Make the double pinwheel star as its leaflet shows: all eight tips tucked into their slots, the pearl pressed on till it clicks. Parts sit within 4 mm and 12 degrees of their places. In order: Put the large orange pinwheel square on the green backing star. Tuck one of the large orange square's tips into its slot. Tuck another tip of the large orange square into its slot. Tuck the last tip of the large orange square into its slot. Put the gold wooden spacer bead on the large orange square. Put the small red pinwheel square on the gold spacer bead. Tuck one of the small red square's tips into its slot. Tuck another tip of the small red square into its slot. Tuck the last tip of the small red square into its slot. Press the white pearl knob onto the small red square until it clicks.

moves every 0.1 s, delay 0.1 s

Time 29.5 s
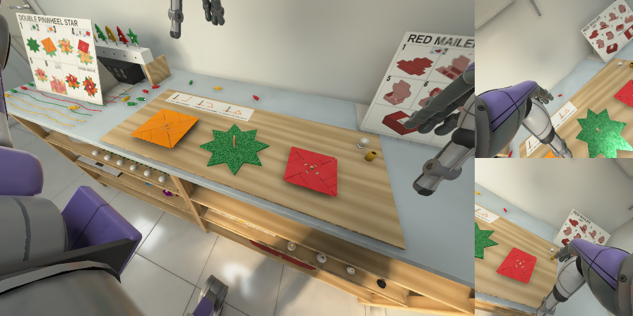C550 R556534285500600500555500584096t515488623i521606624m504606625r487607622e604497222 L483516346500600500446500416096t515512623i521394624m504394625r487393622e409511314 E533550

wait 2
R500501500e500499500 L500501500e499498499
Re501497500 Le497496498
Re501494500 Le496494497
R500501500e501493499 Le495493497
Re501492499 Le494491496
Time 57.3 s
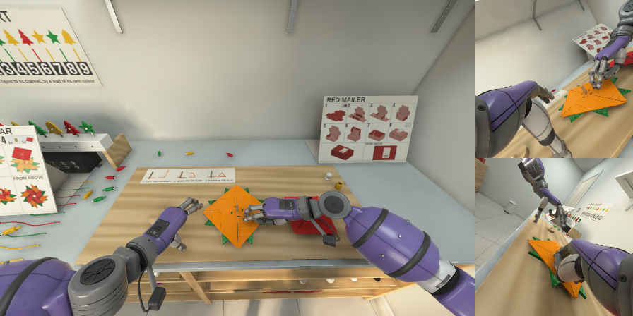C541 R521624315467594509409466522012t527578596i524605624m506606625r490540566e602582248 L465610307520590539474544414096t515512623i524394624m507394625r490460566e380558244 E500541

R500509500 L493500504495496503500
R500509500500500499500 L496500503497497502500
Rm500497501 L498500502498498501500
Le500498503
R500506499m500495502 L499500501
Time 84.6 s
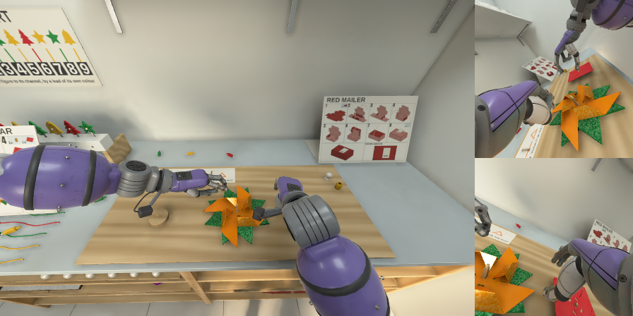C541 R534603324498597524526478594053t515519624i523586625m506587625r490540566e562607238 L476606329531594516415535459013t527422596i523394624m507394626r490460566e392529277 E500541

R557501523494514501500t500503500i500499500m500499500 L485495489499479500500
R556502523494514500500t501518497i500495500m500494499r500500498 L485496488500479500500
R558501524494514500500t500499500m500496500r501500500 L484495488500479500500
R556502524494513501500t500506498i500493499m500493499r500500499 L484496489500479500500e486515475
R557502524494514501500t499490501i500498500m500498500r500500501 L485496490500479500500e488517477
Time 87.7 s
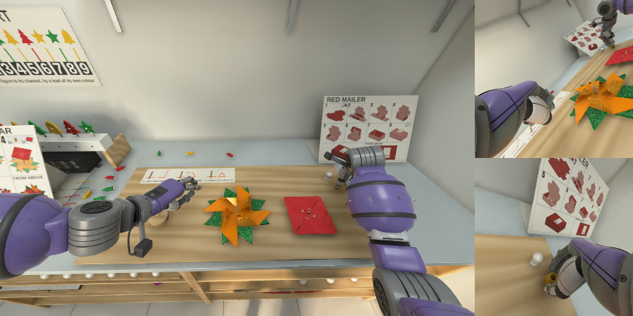C541 R599617352500600500570500572026t515527624i523566625m506568626r490540566e577593263 L461602320516594531457534417013t527422596i523394624m507394626r490460566e379535257 E500541

R501502500t500504500i500496500m500495500
R500502500t500504500i500495500m500495500
Rt500499500m500499500
R500502500t500505499i500500499m500498499
Rt501511497i499498499m500496498r500500498
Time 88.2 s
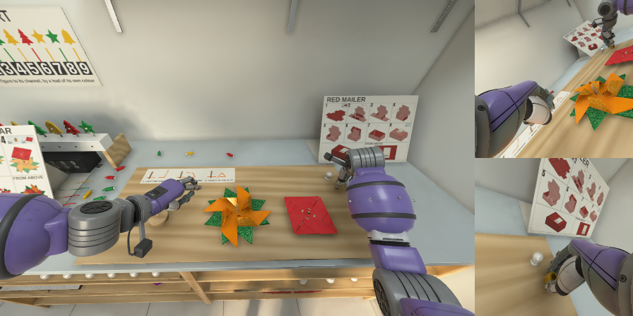C541 R600618352500600500570500572016t515530625i524560626m506562626r490540566e577593263 L461602320516594531457534417013t527422596i523394624m507394626r490460566e379535257 E500541

Rt502517495i499496498m500494497r500500497
R500498500i499494498
R500491500i499493498m500493497r500500497
R500482501r500500497
R497471500500498500500
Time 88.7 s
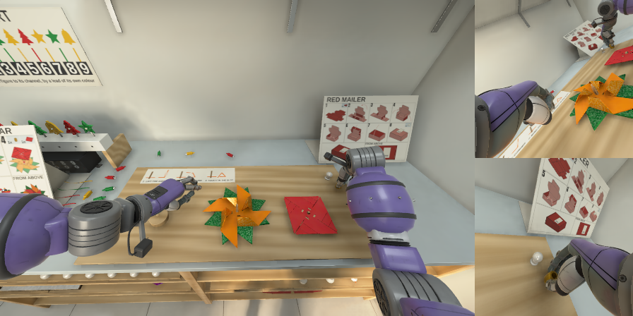C541 R600616352500600500570500572014t515533624i524561625m507562625r490540563e577593263 L461602319516594530457534417013t527422596i523394624m507394626r490460566e379535257 E500541

R491461498500496500500r500501497e507490508
R476464493500488500500
R457478488500477500500
R443492485499470500500r500501497
R440498484499468501500
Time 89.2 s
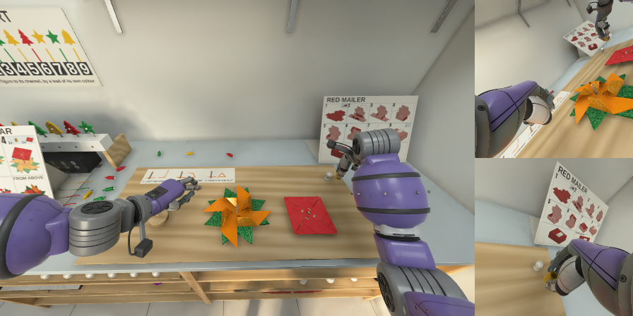C541 R589601349501600500556499583014t515533624i524561625m507562625r490541559e579591264 L461602320516594530457534417013t527422596i523394624m507394626r490460566e379535257 E500541

R439500484499467501500
R439501484500467501500
R438501483500467501500
R438501483499467501500
R440501484499468501500
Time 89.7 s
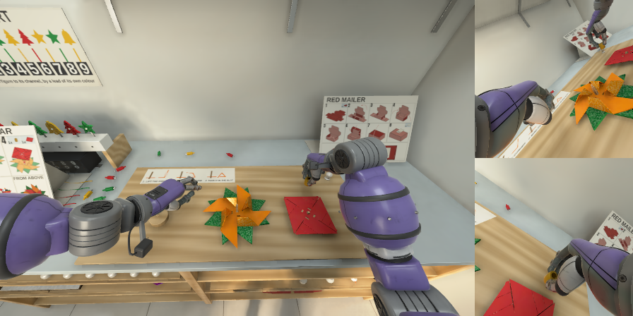C541 R557600341501600501499499600014t515533624i524561625m507562625r490542556e576596259 L461602320516594530457534417013t527422596i523394624m507394626r490460566e379535257 E500541

R438501484499467501500
R439501483500467501500
R439500484500468501500
R438501484500470501500
R438503484499472501500
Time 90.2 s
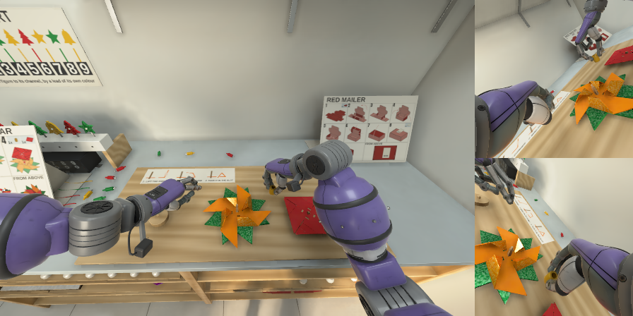C541 R526601332501600500444500583014t515533624i524561625m507562625r490542556e570596262 L461602320516594531457534417013t527422596i523394624m507394626r490460566e379535257 E500541

R447505486499480501500
R461507489500490501500e489499506
R475506493e498499503
R487504496e499499502
R494502499
